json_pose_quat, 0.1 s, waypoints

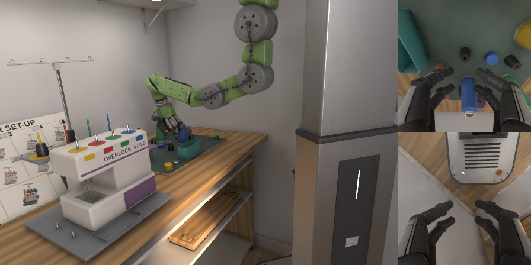R 229 -118 649, 0 0 -100, 0 100 0, 40, tips 18 -28 146, 18 28 147, -18 28 147, -18 -28 147. L 471 464 899, 20 -22 -96, 72 69 -1, 40, tips 18 28 147, 18 -28 147, -18 -28 147, -18 28 146. Base. Camera -758 586 1236, 94 -20 -27, -22 -97 -7
{"right": {"position": [0.229, -0.118, 0.649], "rotation": [0.000, 0.000, 1.000, -0.001], "gripper": 0.040, "thumb": [0.018, -0.028, 0.146], "index": [0.018, 0.028, 0.147], "middle": [-0.018, 0.028, 0.147], "ring": [-0.018, -0.028, 0.147]}, "left": {"position": [0.471, 0.464, 0.899], "rotation": [0.136, 0.386, 0.910, -0.061], "gripper": 0.040, "thumb": [0.018, 0.028, 0.147], "index": [0.018, -0.028, 0.147], "middle": [-0.018, -0.028, 0.147], "ring": [-0.018, 0.028, 0.146]}, "base": [0.000, 0.000, 0.000]}

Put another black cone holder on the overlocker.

{"right": {"rotation": [0.001, 0.000, 1.000, 0.000]}, "left": {"position": [0.472, 0.465, 0.896], "rotation": [0.137, 0.385, 0.911, -0.059], "gripper": 0.041, "thumb": [0.018, 0.029, 0.147], "index": [0.018, -0.029, 0.147]}}
